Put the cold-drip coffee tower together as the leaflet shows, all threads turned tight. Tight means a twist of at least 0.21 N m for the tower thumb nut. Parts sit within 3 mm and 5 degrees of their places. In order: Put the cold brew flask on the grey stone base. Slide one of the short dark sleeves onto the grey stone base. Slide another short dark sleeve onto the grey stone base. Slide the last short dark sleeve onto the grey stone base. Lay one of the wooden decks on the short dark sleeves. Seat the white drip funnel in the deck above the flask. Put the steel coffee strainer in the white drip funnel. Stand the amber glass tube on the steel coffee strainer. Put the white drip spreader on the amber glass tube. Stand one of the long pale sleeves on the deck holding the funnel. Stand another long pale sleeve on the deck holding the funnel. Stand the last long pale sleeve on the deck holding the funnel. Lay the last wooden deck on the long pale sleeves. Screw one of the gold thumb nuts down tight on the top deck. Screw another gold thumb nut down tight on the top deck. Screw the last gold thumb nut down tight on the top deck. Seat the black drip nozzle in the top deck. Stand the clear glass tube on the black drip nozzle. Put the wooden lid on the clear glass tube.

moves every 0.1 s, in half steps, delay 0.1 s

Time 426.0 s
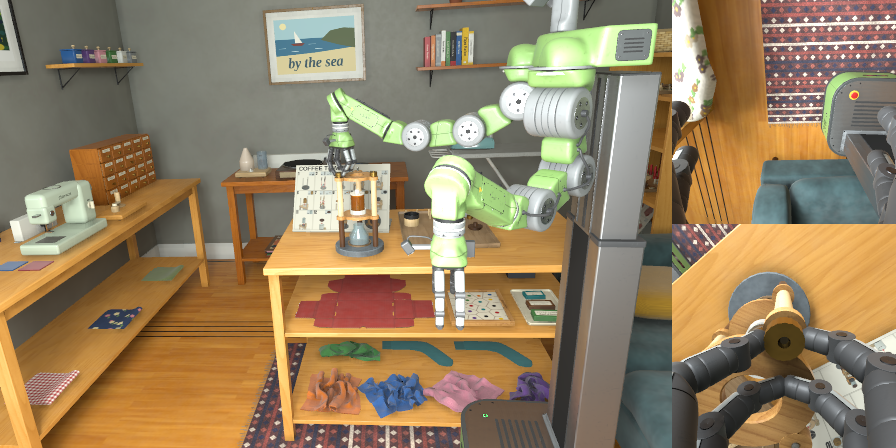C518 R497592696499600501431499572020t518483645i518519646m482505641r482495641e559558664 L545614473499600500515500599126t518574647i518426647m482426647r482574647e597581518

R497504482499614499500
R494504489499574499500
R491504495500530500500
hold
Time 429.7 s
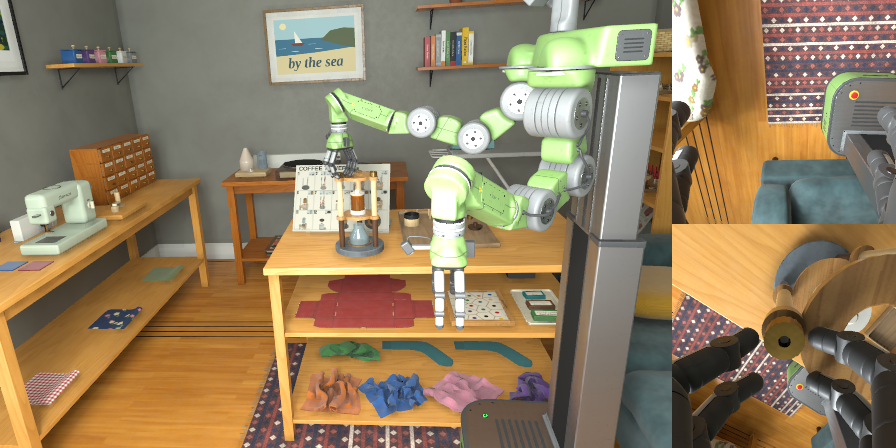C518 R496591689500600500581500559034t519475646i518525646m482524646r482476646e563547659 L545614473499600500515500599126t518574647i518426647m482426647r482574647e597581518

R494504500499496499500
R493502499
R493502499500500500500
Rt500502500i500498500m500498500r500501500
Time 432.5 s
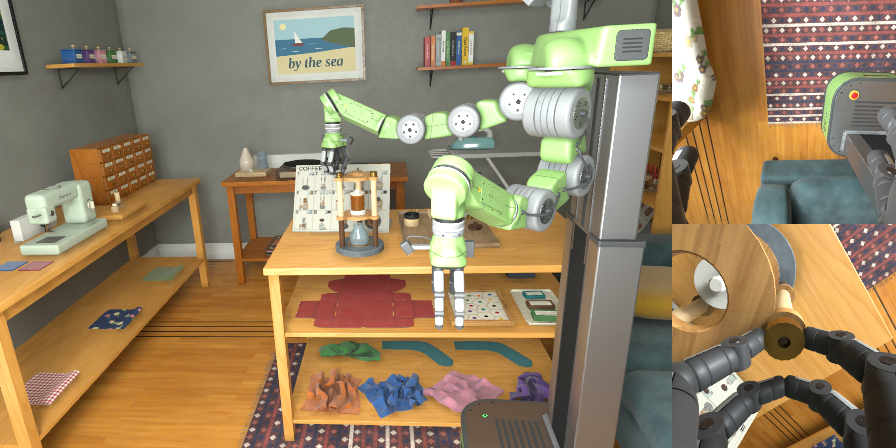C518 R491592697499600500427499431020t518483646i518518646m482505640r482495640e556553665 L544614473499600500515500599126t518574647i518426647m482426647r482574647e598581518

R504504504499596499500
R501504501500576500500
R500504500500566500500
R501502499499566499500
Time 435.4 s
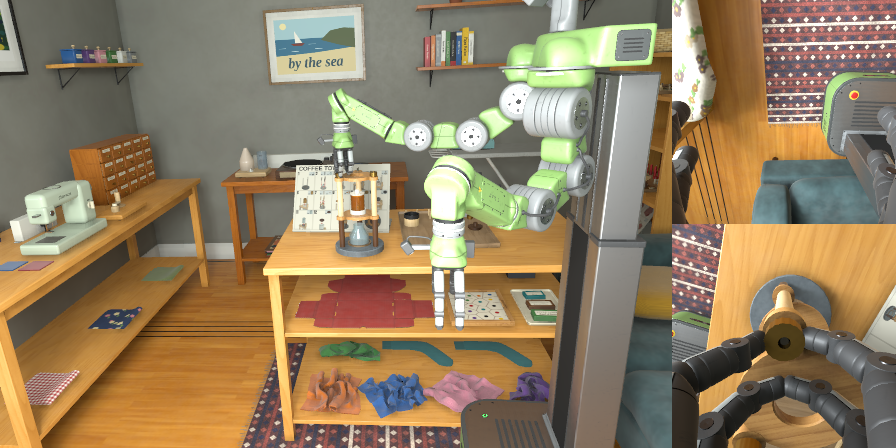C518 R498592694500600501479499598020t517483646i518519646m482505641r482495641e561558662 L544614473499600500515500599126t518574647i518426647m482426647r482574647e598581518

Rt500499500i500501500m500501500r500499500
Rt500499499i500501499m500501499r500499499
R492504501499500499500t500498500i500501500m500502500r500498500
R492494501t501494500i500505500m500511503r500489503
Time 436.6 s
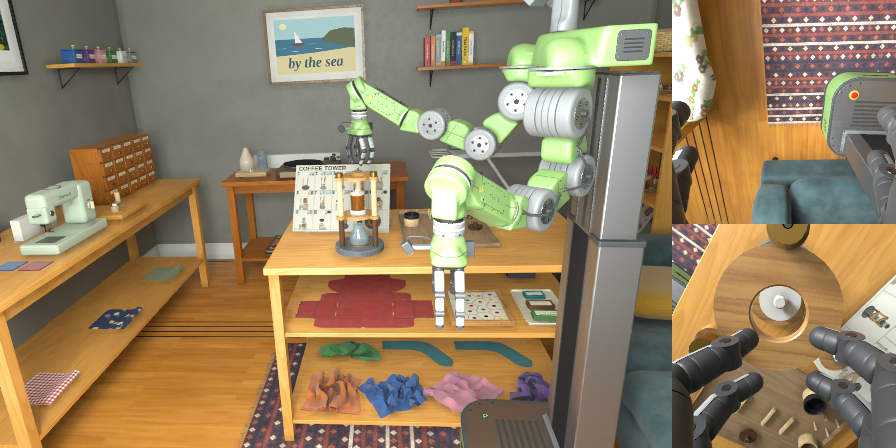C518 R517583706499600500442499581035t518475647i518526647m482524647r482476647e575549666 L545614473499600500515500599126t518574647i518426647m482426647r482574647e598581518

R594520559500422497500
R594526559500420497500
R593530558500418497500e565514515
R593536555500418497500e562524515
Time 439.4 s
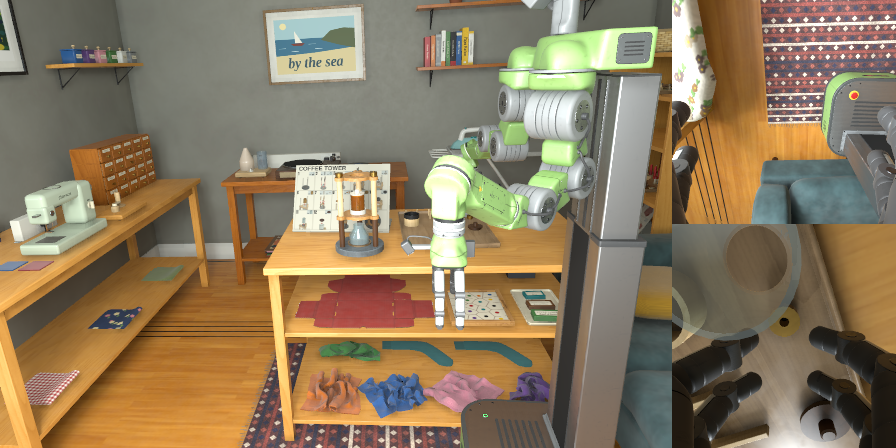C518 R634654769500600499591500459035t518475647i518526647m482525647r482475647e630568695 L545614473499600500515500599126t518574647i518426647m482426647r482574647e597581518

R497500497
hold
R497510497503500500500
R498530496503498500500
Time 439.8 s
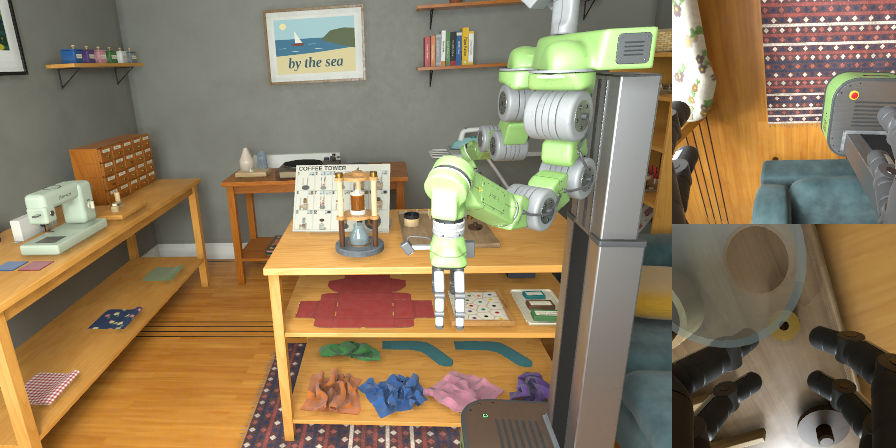C518 R634655770500600500591500460035t518475647i518526647m482525647r482475647e630568696 L544614473499600500515500599126t518574647i518426647m482426647r482574647e597581518

R497542495
R498542496
R498530496
R498516496
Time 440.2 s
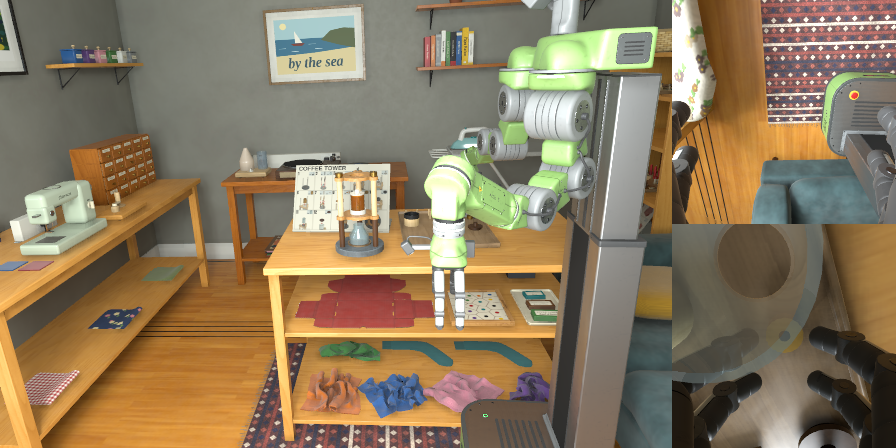C518 R634662769500600500592500460035t518475647i518526647m482525647r482475647e630572696 L545614473499600500515500599126t518574647i518426647m482426647r482574647e597581518

hold
hold
hold
hold
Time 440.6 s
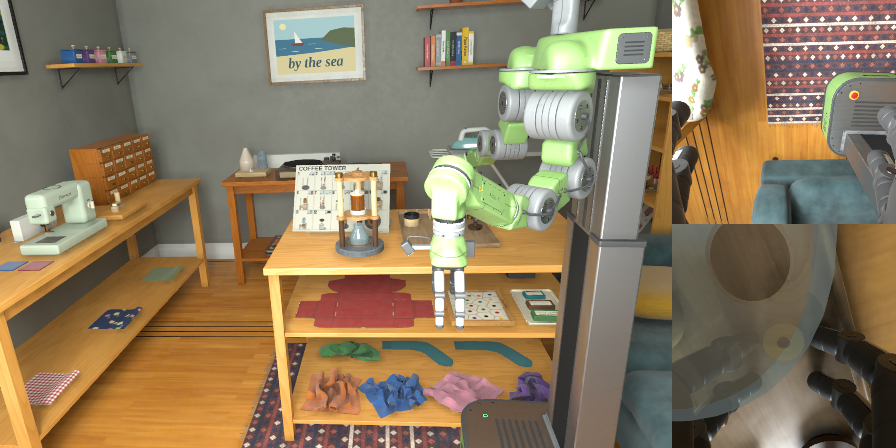C518 R634664769500600501592500460035t518475647i518526647m482525647r482475647e631573696 L545614473499600500515500599126t518574647i518426647m482426647r482574647e597581518

hold
R500498494
hold
hold
hold
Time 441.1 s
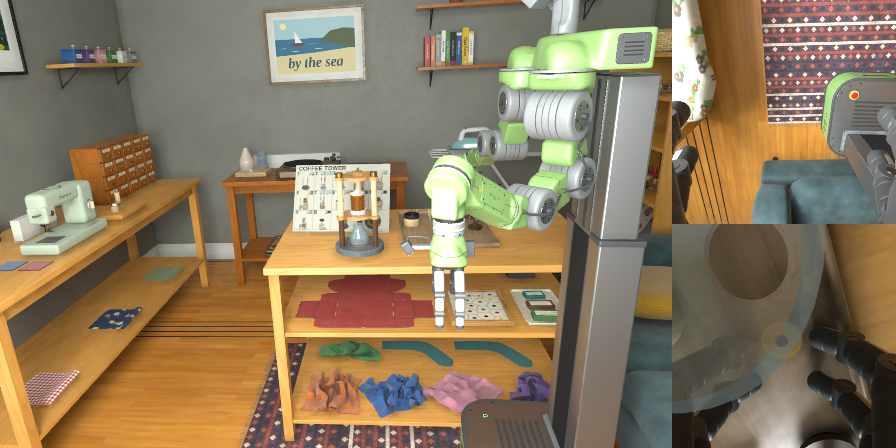C518 R634663769500600501592500460035t518475647i518526647m482525647r482475647e631573696 L545614473499600500515500599126t518574647i518426647m482426647r482574647e597581518

Rt500504500i500497500m500497500r500503500
Rt500506500i500491500m500492500r500508500
Rt500506500i500489500m500489500r500511500
Rt500506500i500494500m500495500r500505500
Rt500501499i500500499m500495500r500505500
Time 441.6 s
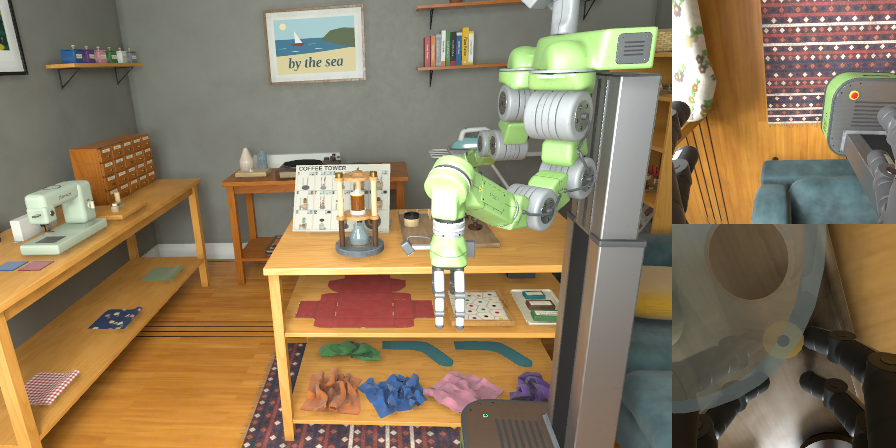C518 R634663769500600501592500460024t518480647i518520647m482518647r482482647e631573696 L545614473499600500515500599126t518574647i518426647m482426647r482574647e597581518

Rt500512495i500484494m500487495r500512495
Rt500521490i500470486m500474487r500525487
Rt500526488i500463481m500470483r500530483
R499496499m500480488r500521488
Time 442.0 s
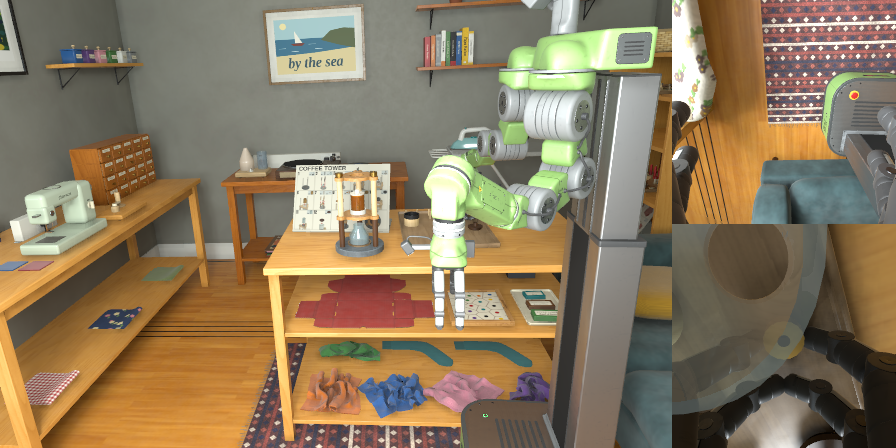C518 R634664769500600501592500460021t518482646i518519647m482505642r482494642e631573696 L544614473499600500515500599126t518574647i518426647m482426647r482574647e597581518

R499482499e508500499
R494464495t500524489i500466482r500519490e508508488
R476442484i500466483m500482490r500518490e498518472
R455426476t500523490i500467484e488520462
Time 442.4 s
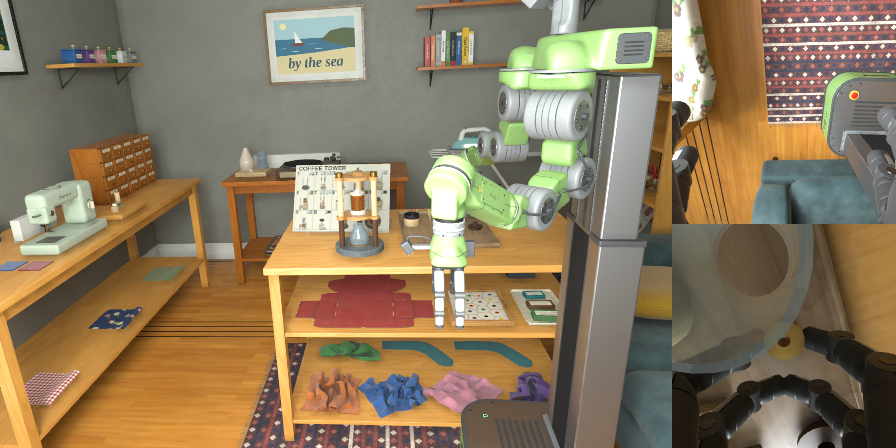C518 R634659769500600501592500460021t518482646i518519647m482505642r482495642e631574694 L545614473499600500515501599126t518574647i518426647m482426647r482574647e597581518

R431422466m500483491r500517491e479512463
R417428461t500522490i500468484
R410436457m500484491r500516491
R407438457499498499500t500522491i500468485
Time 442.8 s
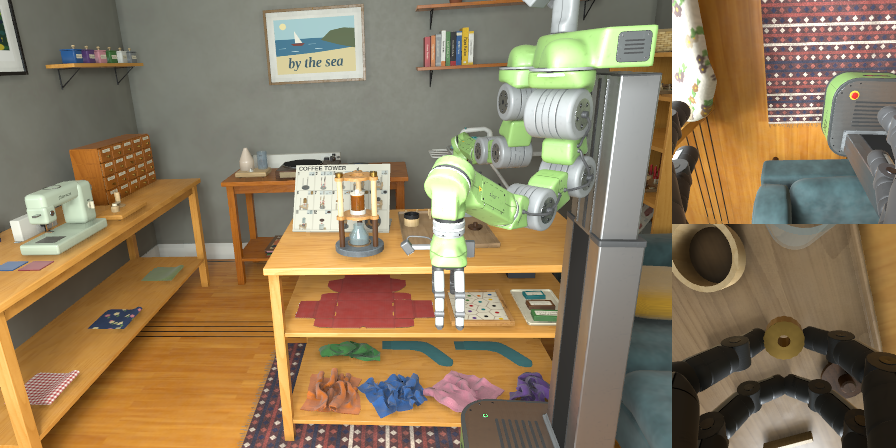C518 R620643762500600502592501460021t518482646i518519647m482505642r482495642e626577685 L544614473499600500515501599126t518574647i518426647m482426647r482574647e597581518

R407440457497486500500
R405438459497474500500
R407438457497464500500t500521491i500469485m500485492r500515492
R405438459499456499500t500520491i500470486m500486493r500514493
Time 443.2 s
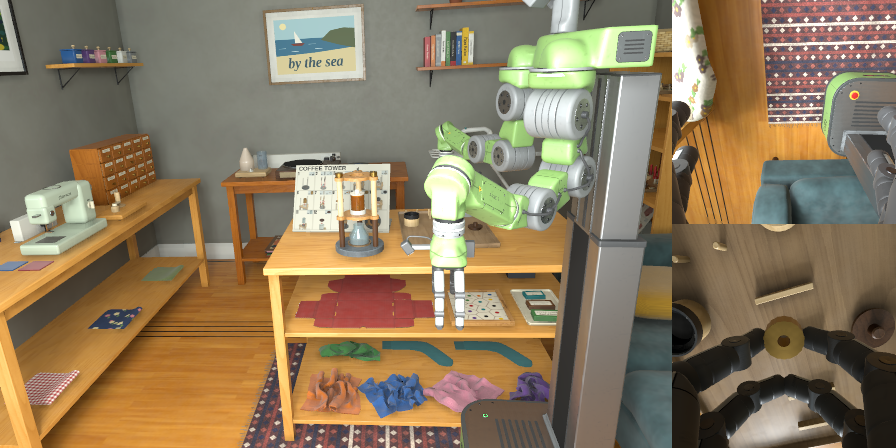C518 R602630754500600502596500472021t518482647i518519647m482505642r482495642e619574678 L544614473499600500515501599126t518574647i518426647m482426647r482574647e597581518

R407436460499450499500i500471487m500487493r500513493
R407434460497446500500t500519492i500472488r500513494
R410432463497446500500m500488494r500512494
R410432463497444500500e472466499
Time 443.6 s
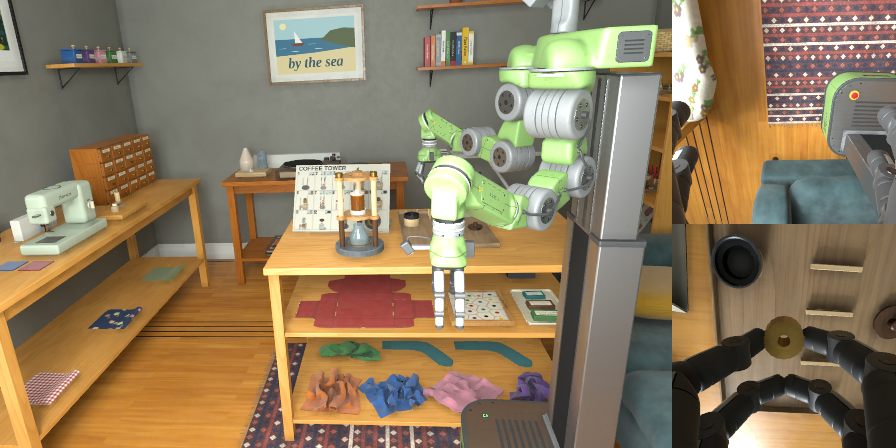C518 R584616746500600501600500507021t518482647i518519647m482505642r482494642e612567675 L544614473499600500515500599126t518574647i518426647m482426647r482574647e597581518

R410432463500444500500i500473488e470468500
R411432461500444500500t500518492
R411434461499444499500e467458501
R410436460497446500500
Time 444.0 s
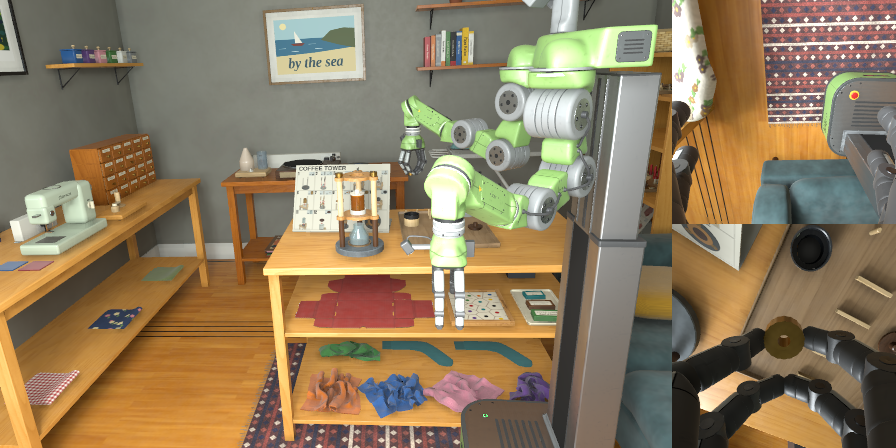C518 R566602739500600501589499545021t518482647i518519647m482505642r482494642e604560674 L544614473499600500515500599126t518574647i518426647m482426647r482574647e597581518

R405440459499448501500e462462501
R404442458500452500500
R402450456500458500500
R401454455500466500500e456464498
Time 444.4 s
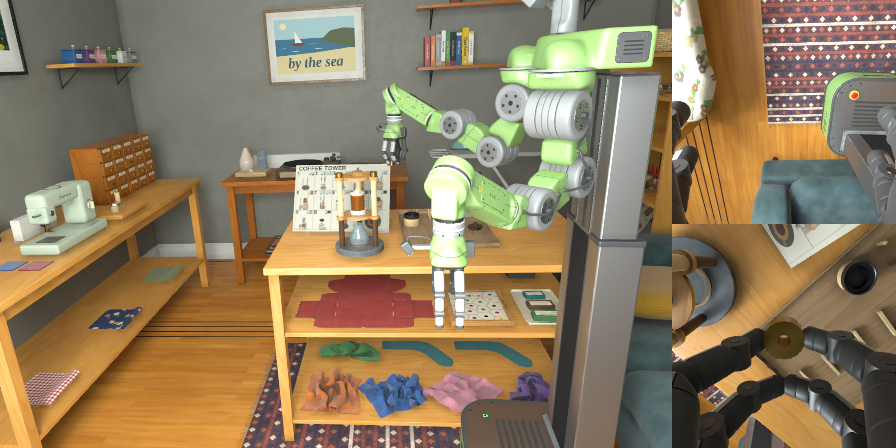C518 R547590730500600501568499574021t518482647i518519647m482505642r482494642e594551673 L544614473499600500515500599126t518574647i518426647m482426647r482574647e597581518

R398462452499480501500e453474499
R398470452e452476497
R404484458e456480496
R414500461501500501500e463490494
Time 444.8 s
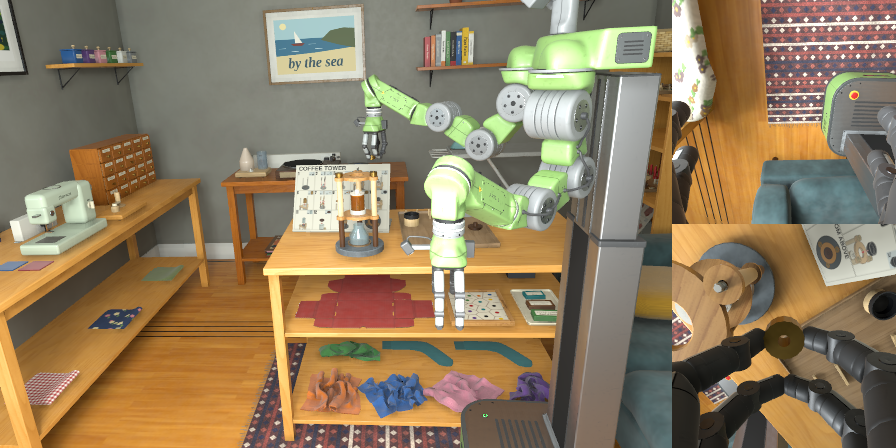C518 R527582721500600500558500582021t518482647i518519647m482505642r482494642e581545673 L544614473499600500515500599126t518574647i518426647m482426647r482574647e597581518

R437518471
R459528483
R481524494
R491512498
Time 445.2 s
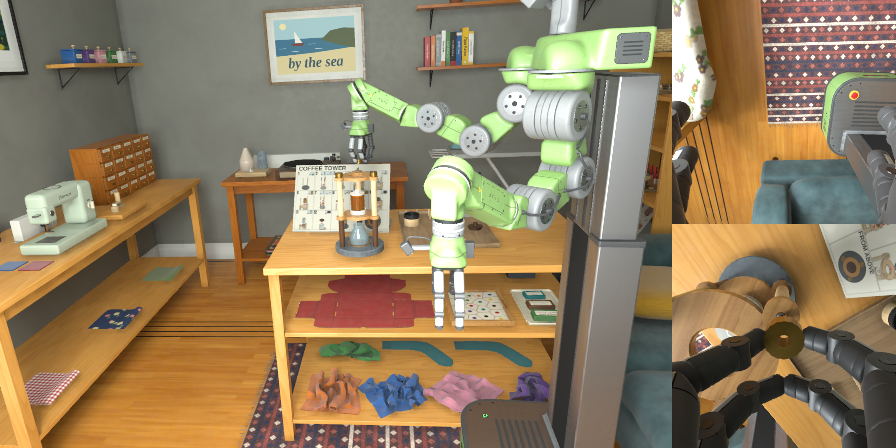C518 R516585715500600500558500582021t518482647i518519647m482505642r482494642e573545671 L544614473499600500515500599126t518574647i518426647m482426647r482574647e598581518

hold
hold
hold
hold
R493504502
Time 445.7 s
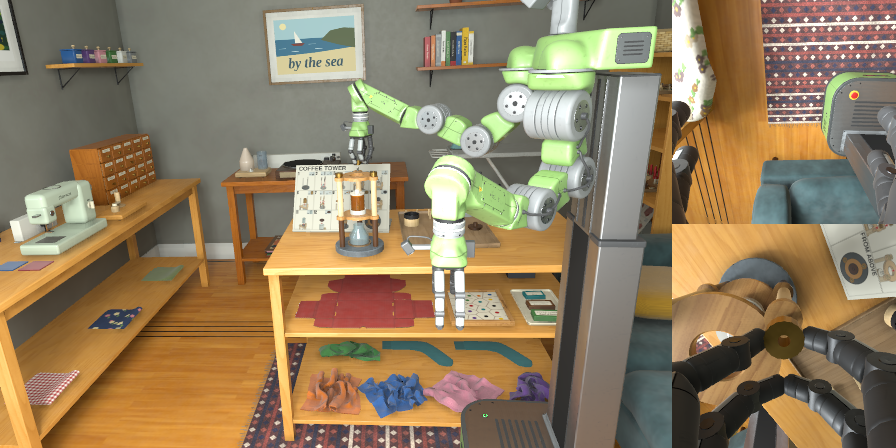C518 R516586715500600500558500582021t518482647i518519647m482505642r482494642e573546671 L545614473499600500515500599126t518574647i518426647m482426647r482574647e597581518

R493506502
hold
hold
hold
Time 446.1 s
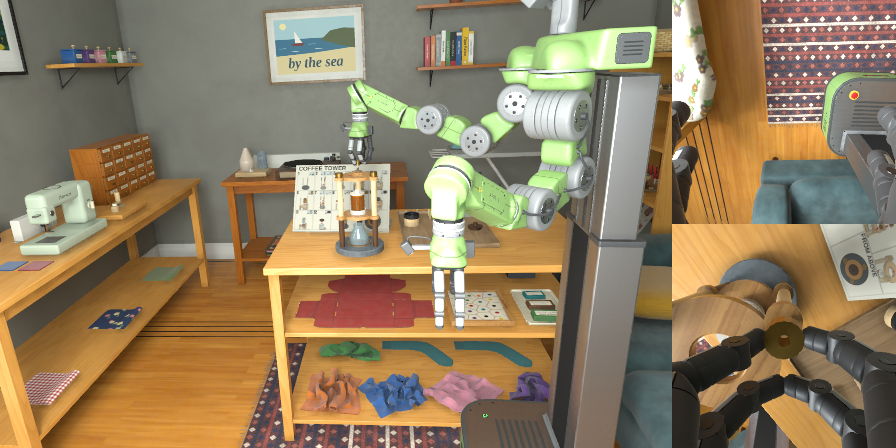C518 R516586716500600500558500581021t518482647i518519647m482505642r482494642e573546671 L545614473499600500515500599126t518574647i518426647m482426647r482574647e598581518

hold
R494508500
R494512500
R496514499
R496512499500494500500
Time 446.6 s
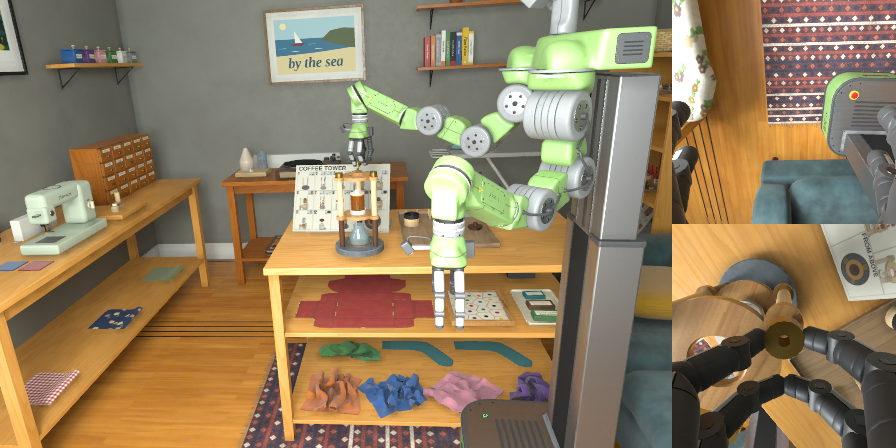C518 R516587716500600500558500581021t518482647i518519647m482505642r482494642e573547671 L544614473499600500515500599126t518574647i518426647m482426647r482574647e597581518

R497510500500484500500
R497510503500476500500
R499512504500472500500
R499512504500472500500
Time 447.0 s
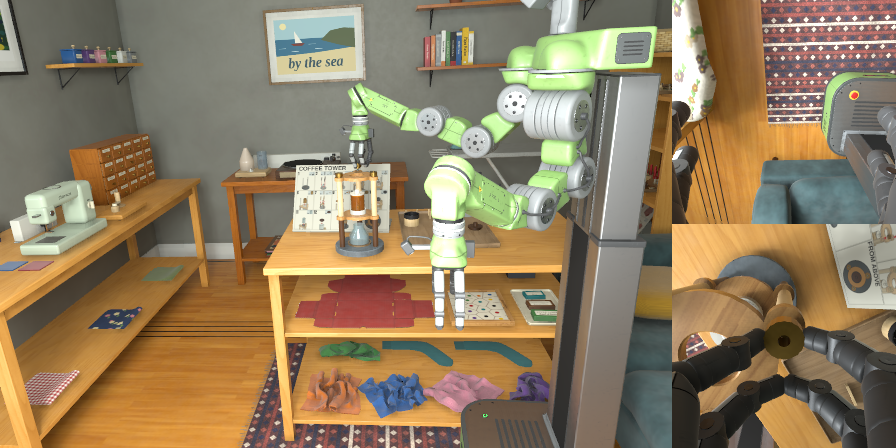C518 R516589716500600500548500588021t518482647i518519647m482505642r482494642e573548671 L544614473499600500515500599126t518574647i518426647m482426647r482574647e598581518

R499512504500472500500
R497508503500476500500
R496508502
hold
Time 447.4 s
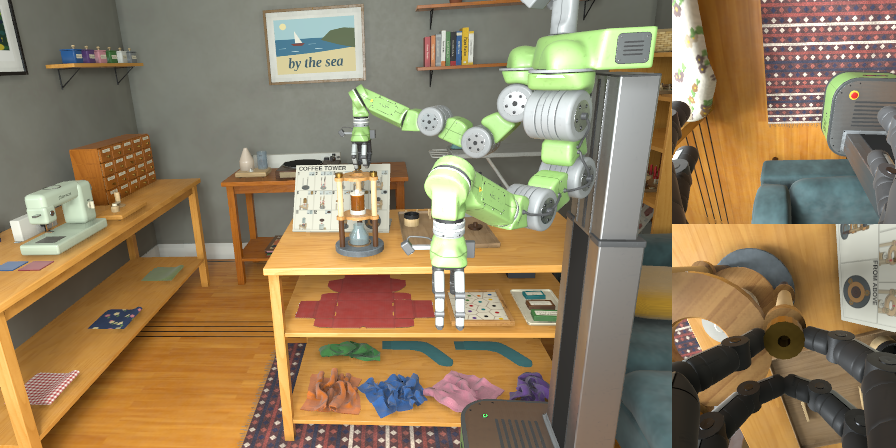C518 R516590717499600500531500595021t518482647i518519647m482505642r482494642e574548671 L545614473499600500515500599126t518574647i518426647m482426647r482574647e598581518

hold
R491506495500546500500i499472488
R487506488500592500500
R482508487499616499500i499472487
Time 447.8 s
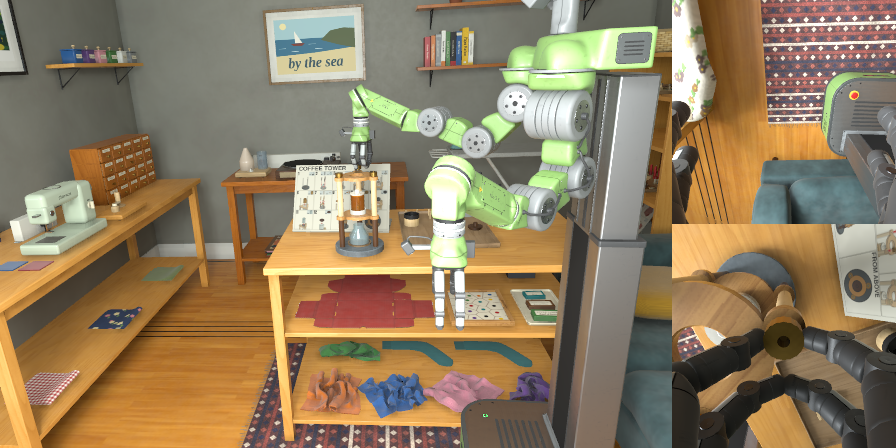C518 R516590716499600500549500587021t518482647i518519647m482505642r482494642e574548671 L545614473499600500515500599126t518574647i518426647m482426647r482574647e597581518

R478508489499618499500e497510500
R477506493499620499500e496500502
R477506496499620499500e499496501
R476508500500622500500t501519492i499471487m500487493r500513493e496496504
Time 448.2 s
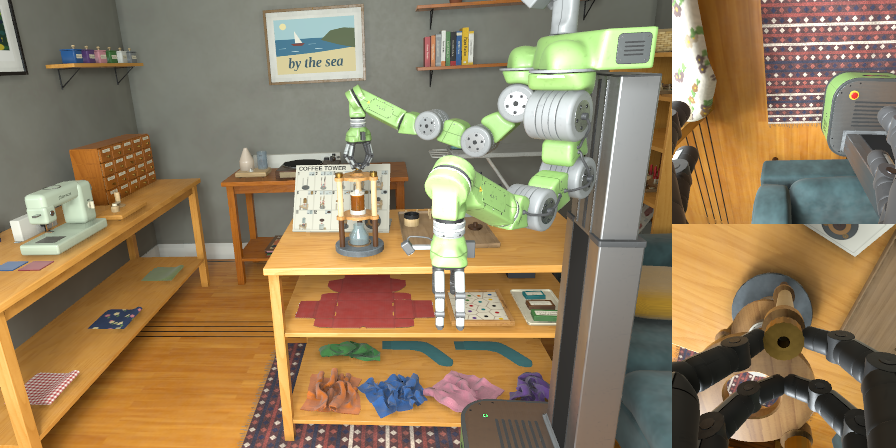C518 R513590714499600500597501523021t518482647i518519647m482505642r482494642e571551671 L545614473499600500515500599126t518574647i518426647m482426647r482574647e597581518

R475508504500620500500e498492506
R476506508500620500500t501520492i499471487m500486493r500514493
R478506513499618499500i499471487
R481508515500618500500i499471487e495504514
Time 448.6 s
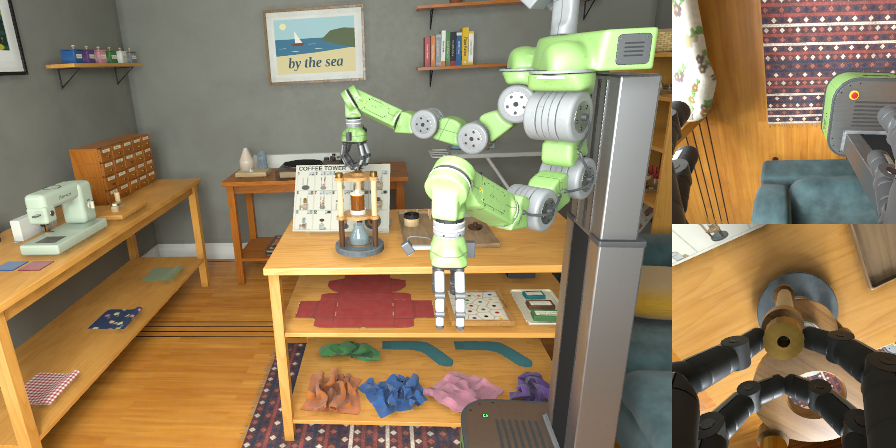C518 R509590715500600500582500443021t518482647i518519647m482505642r482494642e568550672 L545614473499600500515500599126t518574647i518426647m482426647r482574647e598581518

R484508518500620500500
R487508521500620500500
R491508522500620500500t500519492i499472487m500487493r500513493
R496508523500618500500e508506515
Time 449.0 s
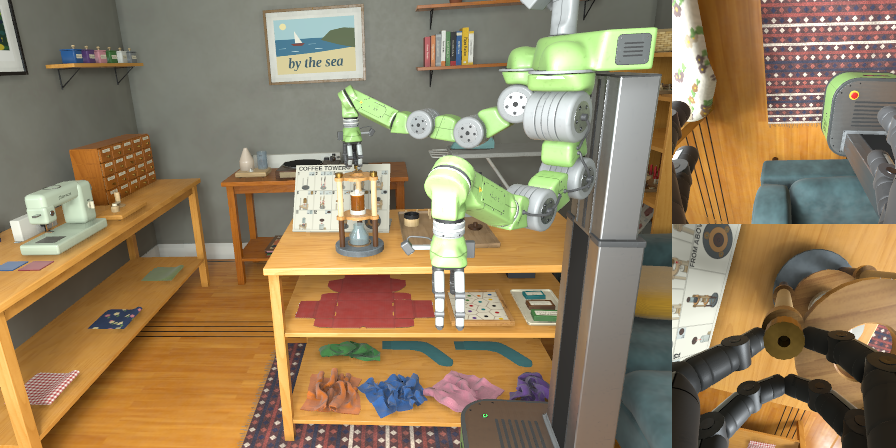C518 R507590718500600500512500401021t519482647i518519647m482505642r482494642e565550675 L545614473499600500515500599126t518574647i518426647m482426647r482574647e598581518

R500508521500618500500t500518493i499472488m500488494r500512494
R504508520500618500500e514508515
R507508517500620500500e515508513
R509508514500620500500e519506509
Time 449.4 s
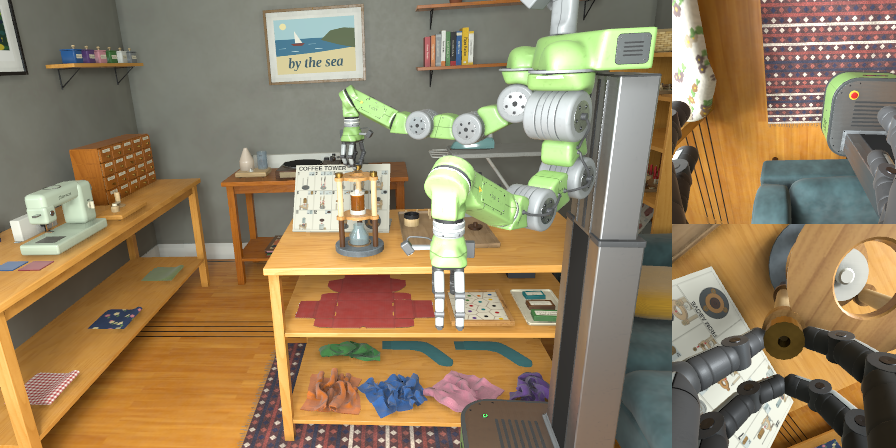C518 R509591722500600500435500424021t518482647i518519647m482505642r482494642e565551677 L544614473499600500515500599126t518574647i518426647m482426647r482574647e598581518

R512508511500620500500i499473488m500489494r500511494
R514508505500618500500
R514508502500618500500
R514508496499618499500
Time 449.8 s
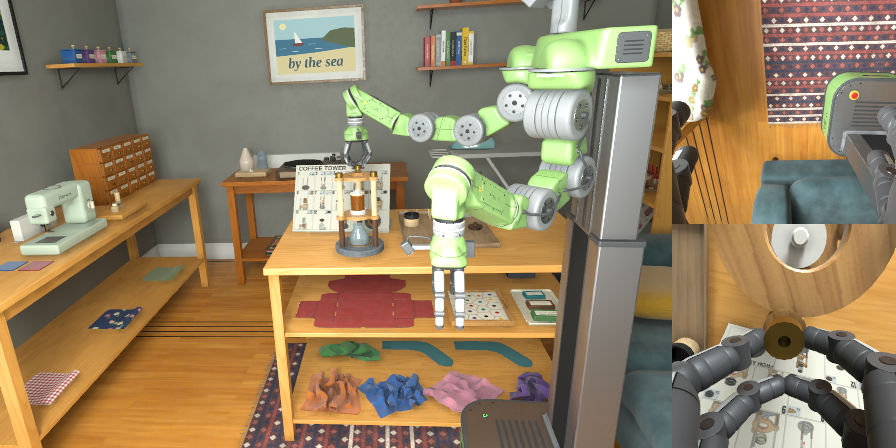C518 R512591723499600500400499498021t518482647i518519647m482505642r482494642e567553678 L544614473499600500515500599126t518574647i518426647m482426647r482574647e598581518

R512508492499620499500
R509508490500620500500
R509508487501620499500
R503508484500618497500t500517493i499474489m500490495r500510495
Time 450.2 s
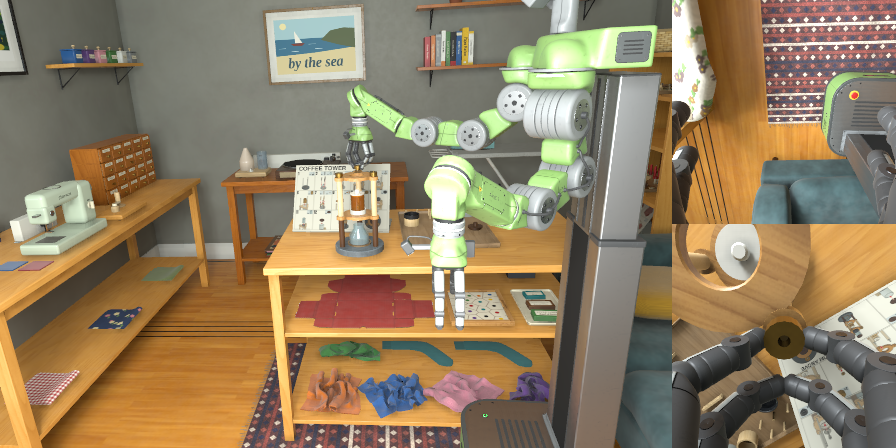C518 R516591722499600500432499573021t518482647i518519647m482505642r482494642e570557677 L545614473499600500515500599126t518574647i518426647m482426647r482574647e597581518

R500508484499610499500i499474489
R496508489499574499500i499474489
R496508496i499474489
Ri499474489
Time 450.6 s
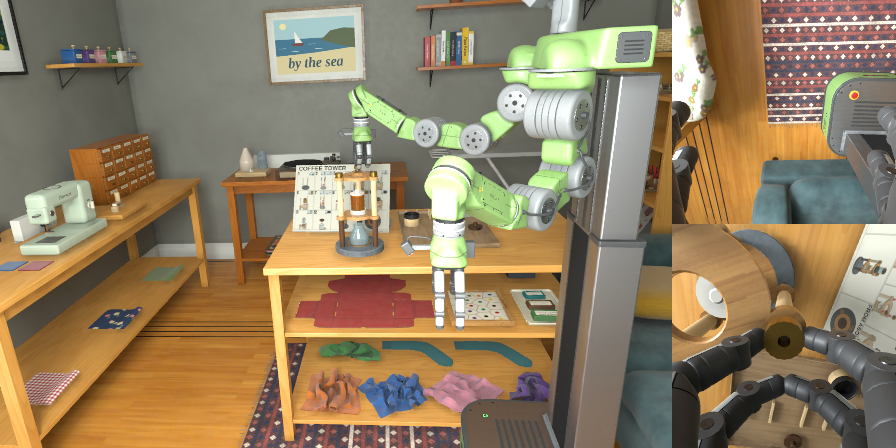C518 R517591719499600500488500599021t518482647i518519647m482505642r482494642e571557675 L545614473499600500515500599126t518574647i518426647m482426647r482574647e597581518

hold
R494504500500500500500
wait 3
R494504500
hold
hold
Rm500491495r500509495
Rt500516493i500475489
Rt500508497i500488496m500497498r500503498
R494508500t500499500i500500501m500502500r500498500
Ri500501500m500503500r500497500
Rt500499500i500502500m500503500r500497500
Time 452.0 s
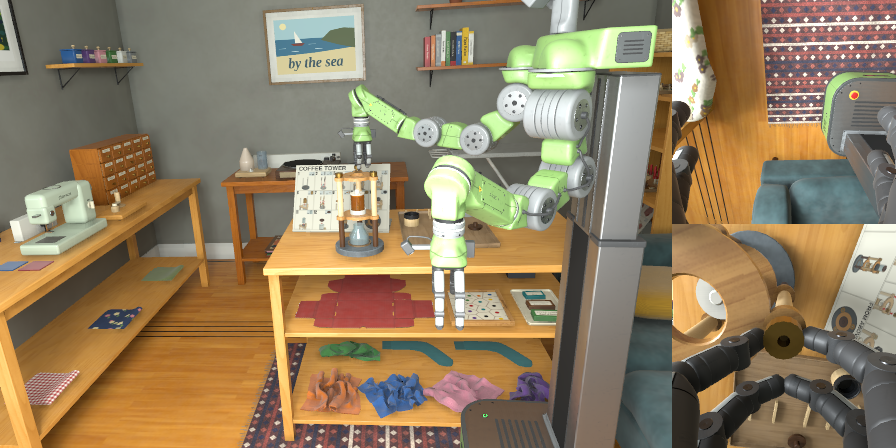C518 R517591719499600500488500599023t518481647i518520647m482507642r482493642e571557675 L544614473499600500515500599126t518574647i518426647m482426647r482574647e597581518

R493506505501472499500t500498500i500502499m500503500r500497500e511484502 Le512498508
R491506513501426499500t500497500i500503500m500503501r500497501
R488502516500394500500t500494500i500506500m500512503r500488503
R485504516500382500500i500504500m500513504r500487504
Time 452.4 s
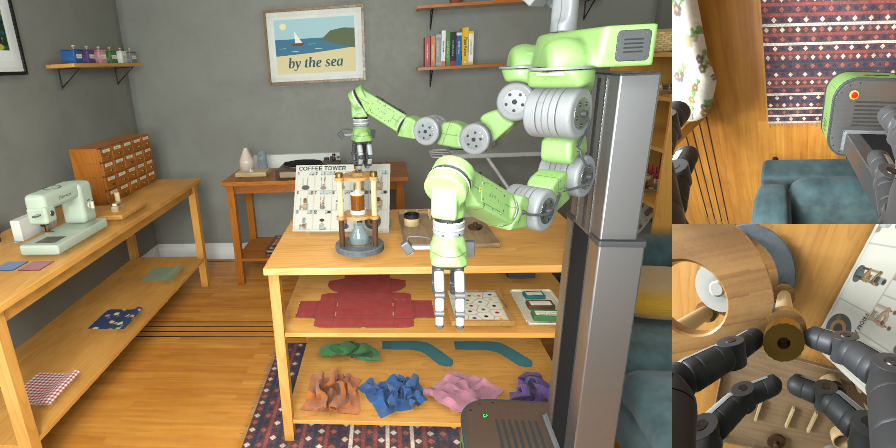C518 R516591720500600500466500594028t518478647i518522647m482510642r482490642e571555675 L544614473499600500515501599126t518574647i518426647m482426647r482574647e597581518

R481502512500382500500t500498500i500501500m500512503r500488503
R478504510500380500500r500493502
R476502506501382501500
R476502503501382501500
